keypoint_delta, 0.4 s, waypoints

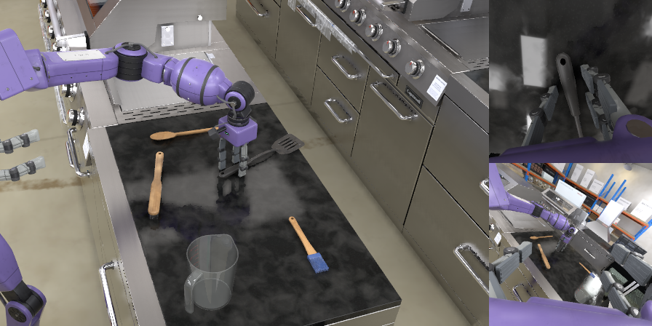R -400 745 970, 60 15 78, 79 -28 -55, 128. L 42 1168 1462, 0 100 0, -65 0 76, 50. Camera 1190, 4 62 78, 100 -6 0

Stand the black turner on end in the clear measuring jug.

L501502501501500495495500502
